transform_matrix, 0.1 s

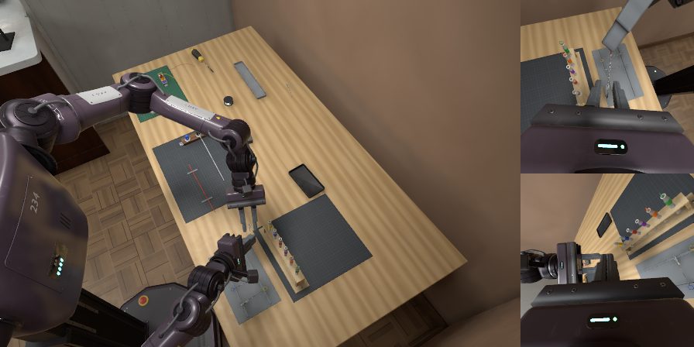R 481 77 1030, 55 63 -54, -2 -64 -77, 1. L 484 138 986, -3 -63 -77, -100 4 0, 21. Base. Camera 488 -292 1905, 5 55 -83, 99 -16 -5
right matrix: 0.835 -0.021 0.549 0.481 -0.433 -0.640 0.635 0.077 0.338 -0.768 -0.544 1.030; gripper: 0.001
left matrix: -0.026 -0.999 -0.025 0.484 -0.773 0.036 -0.633 0.138 0.634 0.003 -0.774 0.986; gripper: 0.021
base: 0.000 0.000 0.000

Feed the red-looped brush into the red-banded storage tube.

right matrix: 0.836 -0.021 0.548 0.481 -0.432 -0.640 0.635 0.076 0.338 -0.768 -0.544 1.030; gripper: 0.000
left matrix: -0.027 -0.999 -0.023 0.484 -0.773 0.035 -0.633 0.138 0.634 0.001 -0.773 0.986; gripper: 0.026
